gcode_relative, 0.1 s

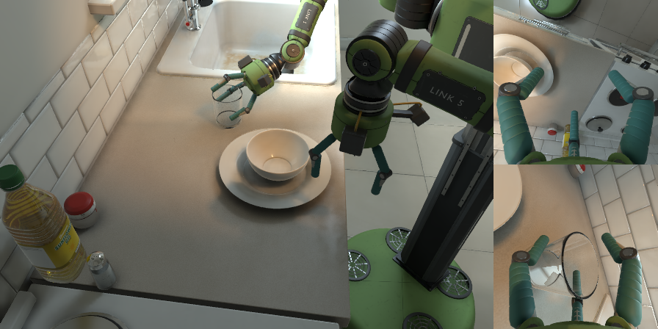R 436 -476 76, 93 -14 -34, 34 -6 94, 88. L 477 -17 220, 0 0 -100, 0 100 0, 102. Camera 894 263 725, -41 -57 -71, -80 60 -2

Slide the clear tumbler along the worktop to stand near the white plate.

T1 G91 G1 X-5.3 Y-1.6 Z-3.2 A0.0 B0.0 C0.5 S82.2
